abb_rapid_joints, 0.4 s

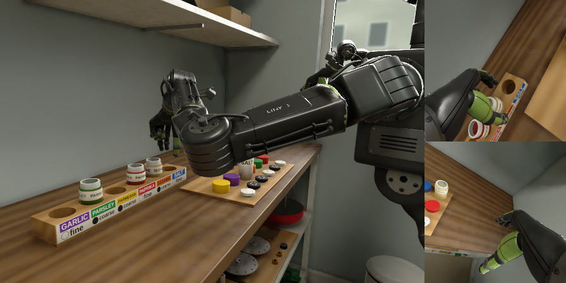R joints 87 78 -60 113 -101 84 -147, 453 -368 256, 0 -1 -100, 100 0 0, 96, tips 15 -12 123, 21 106 124, 4 106 125, -13 107 122, -28 104 102. L joints 58 50 -43 94 59 -76 18, 573 287 125, 0 1 -100, -97 23 0, 69, tips 15 -4 125, 24 -89 126, 6 -89 126, -10 -40 63, -21 -39 58. Torso joints 422. Base. Camera -132 811 333, 69 -69 -21, -70 -71 2
T_ROB_R: MoveAbsJ [86.9,77.9,-60.2,112.9,-101.1,84.5,-146.8], vmax, fine, tool0;
T_ROB_R: g_MoveTo 96.0;
T_ROB_R: Set_thumb [15.0,-12.0,123.1];
T_ROB_R: Set_index [21.1,105.6,124.2];
T_ROB_R: Set_middle [4.0,106.3,125.3];
T_ROB_R: Set_ring [-12.5,106.7,121.6];
T_ROB_R: Set_little [-28.1,104.4,102.2];
T_ROB_L: MoveAbsJ [58.2,50.5,-43.5,94.5,58.6,-75.9,18.0], vmax, fine, tool0;
T_ROB_L: g_MoveTo 69.5;
T_ROB_L: Set_thumb [14.7,-4.4,124.6];
T_ROB_L: Set_index [23.9,-88.9,125.6];
T_ROB_L: Set_middle [6.1,-88.8,125.7];
T_ROB_L: Set_ring [-9.6,-39.9,63.4];
T_ROB_L: Set_little [-21.2,-39.4,58.4];
Set_torso [422.4];
Set_base [0.0,0.0,0.0];

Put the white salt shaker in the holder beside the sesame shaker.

T_ROB_R: MoveAbsJ [87.0,77.8,-60.2,112.8,-101.1,84.6,-146.9], vmax, fine, tool0;
T_ROB_L: MoveAbsJ [59.0,46.4,-47.9,107.9,52.6,-82.8,34.0], vmax, fine, tool0;
T_ROB_L: g_MoveTo 69.3;
T_ROB_L: Set_thumb [14.8,-4.7,124.6];
T_ROB_L: Set_index [23.9,-89.1,125.6];
T_ROB_L: Set_middle [6.1,-88.7,125.7];
T_ROB_L: Set_ring [-9.6,-39.9,66.1];
T_ROB_L: Set_little [-21.1,-39.3,60.0];
Set_torso [421.5];
